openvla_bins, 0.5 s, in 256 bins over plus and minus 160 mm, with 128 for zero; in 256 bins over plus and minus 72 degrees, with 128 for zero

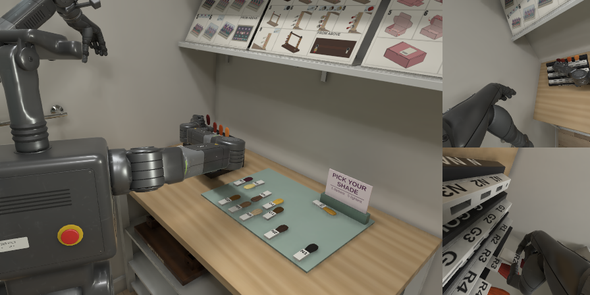R -54 -97 1462, 76 -10 64, -64 -31 70, 10, tips 18 29 106, 18 64 108, 6 45 63, -10 42 56, -22 42 51. L -427 -310 1059, -2 89 46, -20 45 -87, 96, tips 15 12 123, 21 -106 124, 4 -106 125, -13 -107 122, -28 -104 102. Base. Camera 650, 3 -92 -39

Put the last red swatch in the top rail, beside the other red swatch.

130 126 148 128 128 128 0 128 128 128 128 128 128 128 128 128 128 128 128 128 128 128 128 128 128 128 128 128 255 128 128 128 128 128 128 128 128 128 128 128 128 128 128 128 128 128 128
